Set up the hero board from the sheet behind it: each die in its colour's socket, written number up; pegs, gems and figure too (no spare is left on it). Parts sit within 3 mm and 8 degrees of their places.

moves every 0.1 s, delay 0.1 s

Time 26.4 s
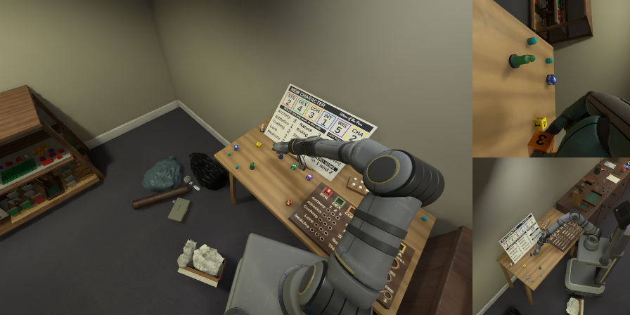C553 R552659379519588544408500540009t513524604i513554605m506537553e572566289

R536498468483531511500e489482485
R537499468484531512500
R538499468485531513500
R538499468486531515500
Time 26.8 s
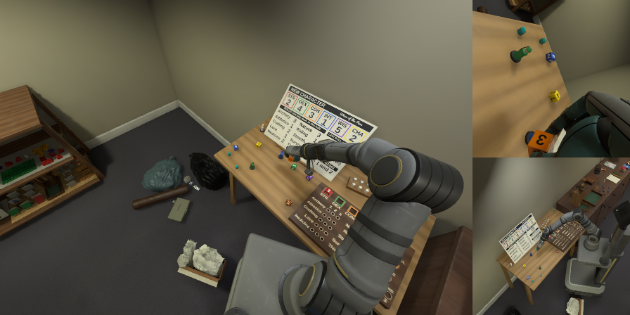C553 R564659368518596519428500569009t513524604i513554605m506537553e569561284

R538499468488531516500
R539500467489531517500
R539500467491531518500
R539500466493531519500
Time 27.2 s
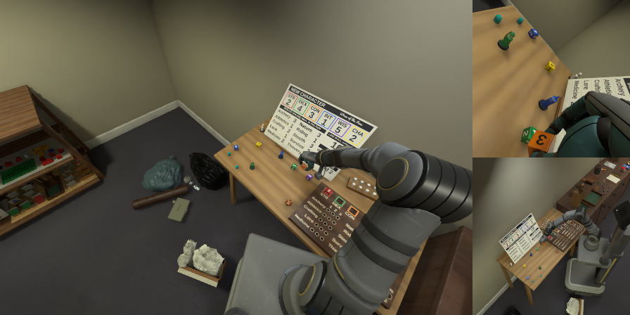C553 R576659356504600502456500590009t513524604i513554605m506537553e569558280

R539500466495531519500
R539500465496531520500
R539500465497531520500e516499483
R539501465499530520500
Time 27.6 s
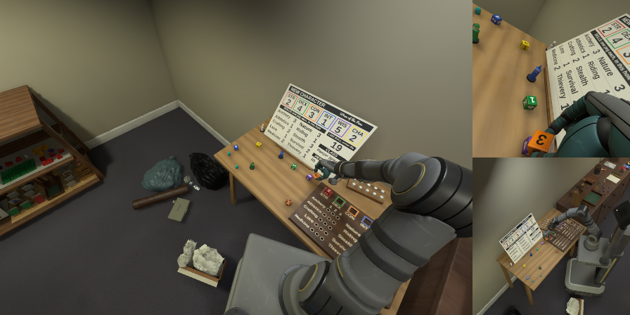C553 R588659345482598498490500599009t513524604i513554605m506537553e573557275

R539501464501530520500
R539501464503531519500
R539501463504531519500
R538501463506531519500
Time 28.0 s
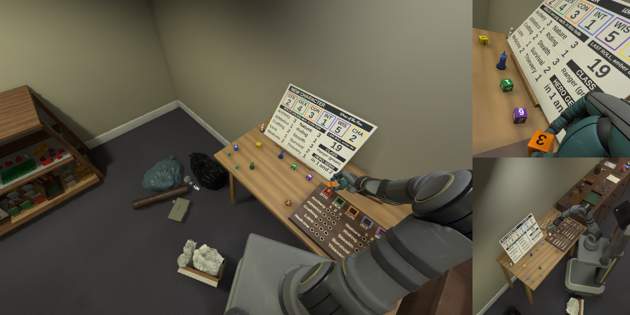C553 R600659334461592510524500597009t513524604i513554605m506537553e578557269

R538502463508531518500
R537502463510531517500
R535506465510529515500
R531511468510526513500
